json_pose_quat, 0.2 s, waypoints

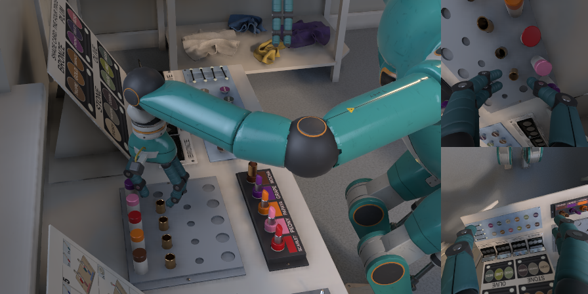R 385 -49 256, 0 0 -100, 0 100 0, 126, tips 0 -75 146, 12 74 147, -12 74 147. L 629 260 49, -4 1 -100, 94 -33 -4, 41, tips 0 30 146, 12 -28 147, -12 -28 147. Camera 518 1133 816, -1 -80 -60, -100 1 0
{"right": {"position": [0.385, -0.049, 0.256], "rotation": [0.000, -0.001, -1.000, 0.000], "gripper": 0.126, "thumb": [0.000, -0.075, 0.146], "index": [0.012, 0.074, 0.147], "middle": [-0.012, 0.074, 0.147]}, "left": {"position": [0.629, 0.260, 0.049], "rotation": [0.016, -0.816, -0.577, 0.015], "gripper": 0.041, "thumb": [0.000, 0.030, 0.146], "index": [0.012, -0.028, 0.147], "middle": [-0.012, -0.028, 0.147]}}

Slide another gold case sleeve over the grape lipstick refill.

{"right": {"position": [0.385, -0.048, 0.256]}, "left": {"position": [0.629, 0.260, 0.037], "gripper": 0.031, "thumb": [0.000, 0.025, 0.146], "index": [0.012, -0.023, 0.147], "middle": [-0.012, -0.023, 0.147]}}
